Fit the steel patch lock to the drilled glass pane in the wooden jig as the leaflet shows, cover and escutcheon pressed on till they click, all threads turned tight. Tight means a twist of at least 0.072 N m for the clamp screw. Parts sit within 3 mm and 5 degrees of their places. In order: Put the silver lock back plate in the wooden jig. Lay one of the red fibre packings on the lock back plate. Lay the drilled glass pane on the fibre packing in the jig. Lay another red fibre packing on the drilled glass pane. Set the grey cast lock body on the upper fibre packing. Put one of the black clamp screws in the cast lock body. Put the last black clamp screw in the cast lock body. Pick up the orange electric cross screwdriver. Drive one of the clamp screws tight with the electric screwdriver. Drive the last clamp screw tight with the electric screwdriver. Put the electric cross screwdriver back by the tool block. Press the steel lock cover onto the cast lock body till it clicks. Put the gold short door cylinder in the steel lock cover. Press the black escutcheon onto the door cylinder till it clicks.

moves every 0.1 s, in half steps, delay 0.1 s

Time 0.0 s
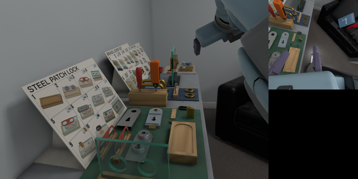C519 R563515387524555580593462498072e526505270

hold
R494512500497498503500
R484528501491496505500
R472556501482490510500
R457588501474486518500
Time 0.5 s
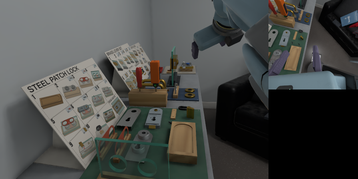C519 R560520387521559578594465502072e526504270

R449608500468484524500
R441616500463482525500
R442616498463480525500
R442618498463480525500
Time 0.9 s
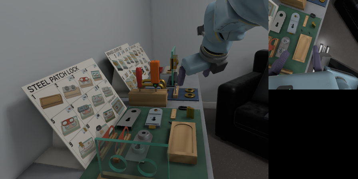C519 R548543387500579562597484521072e531495274

R442614498463482525500
R444608497465482524500
R456586496471484521500
R469560498479488516500
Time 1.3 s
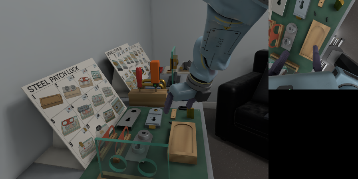C519 R536568387478590538593508535072e535485293

R483532499488494508500
hold
hold
hold
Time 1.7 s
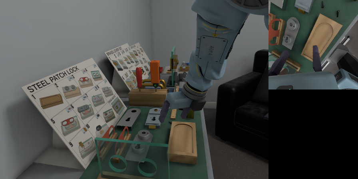C519 R533574387472591530591515538072e534484303

hold
B500501499
B500505491
B500513478
B500523463
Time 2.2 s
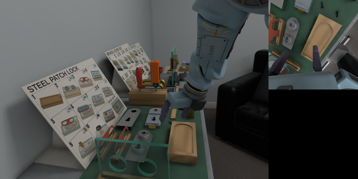C519 R533573387473591530592515537072e534484303

R499500499 B499531450
B497537440
B496541433
B494543429
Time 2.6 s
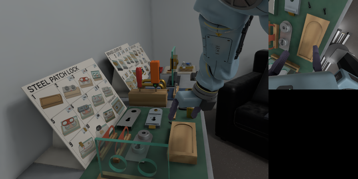C519 R543574386477591534596515523072e532484303

B491543428
B489541430
B488537437
B488530447
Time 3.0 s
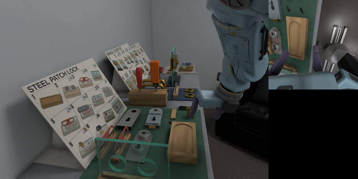C519 R562573380486591538599515499072e531484302

B490522459
B493515471
B496507486
hold
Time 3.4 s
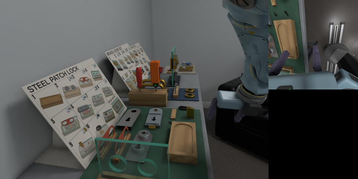C519 R572573375490591540598515489072e533484301

hold
hold
hold
R483502502499492499483
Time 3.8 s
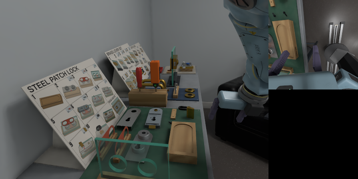C519 R572574375491591540598515488072e533484301

R464506505499480499500
R436510509499464496500
R413512514499450496500
R396514516499442496500
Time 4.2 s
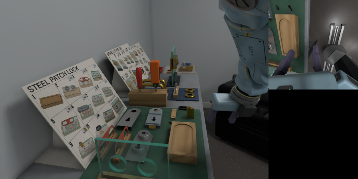C519 R564575376486592537599513503055e532485300

R389516517502438496500e496504501
R383516516503436497500
R383514516506434500500
R386516516507436502500e472532511
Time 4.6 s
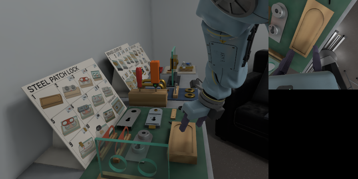C519 R540578380474592529588509547055e530487300

R389516517510438502500e458546510
R390516515510440502500e458550510
R400514514510444505500e461552511
R424510511510458505500e471540510
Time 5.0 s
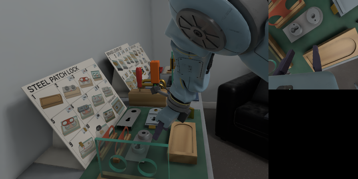C519 R512581383461590519551504586055e520498303

R449506509507472505500e481528506
R468502507504482502500e484524503
R483502505503490500500e487518501
R490502501e494508500
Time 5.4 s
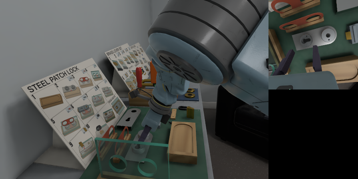C519 R502583385456589515534501594055e517503304

R494502500501498501500e499502501
Re500502500
hold
hold
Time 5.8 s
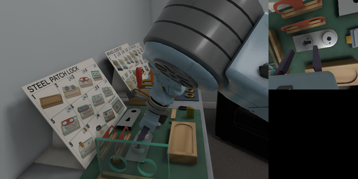C519 R501583385455588515531500595055e516504304

hold
hold
R497510503
R494522503
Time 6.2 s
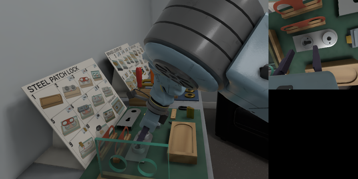C519 R501583385455588515531500595055e516504304

R490538504501500501500
R487544506
R488538505
R492528500
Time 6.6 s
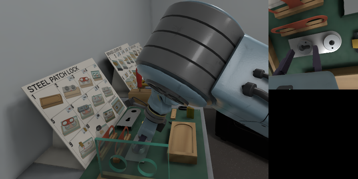C519 R498591386455588515531500595055e514510305

R496516496
R497506494
hold
R500500500
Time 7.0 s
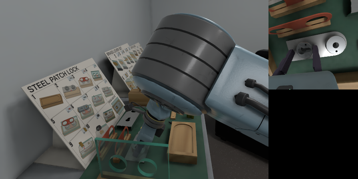C519 R497594385455588515531500595055e512512306

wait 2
R500500500500500500460
R500500500500500500460
R500500500500500500460
R500500500500500500460
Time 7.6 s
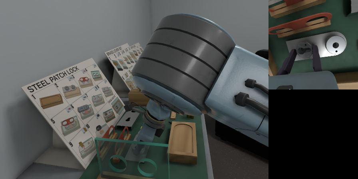C519 R497594385455588515531500595044e512513306

R500500500500500500490
R500500500500500500490
R500498500500500500490
R500492500
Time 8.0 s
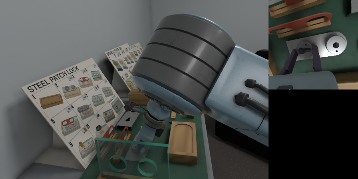C519 R497594385455588515531500595044e512513306

R503482500
R513470499
R527462497
R554462494e531454505
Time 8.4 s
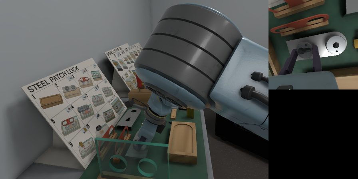C519 R500589385455588515531500595044e514508305

R581470492
R600474491500498500500
R604478490
R605480492500498500500e540468523
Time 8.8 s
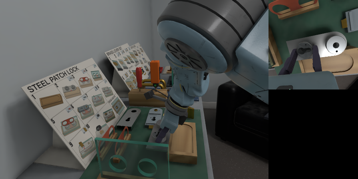C519 R517583383455588515530499595044e521500307

R597482491e530478521
R575486494e524484518
R553490496
R533494498500498500500
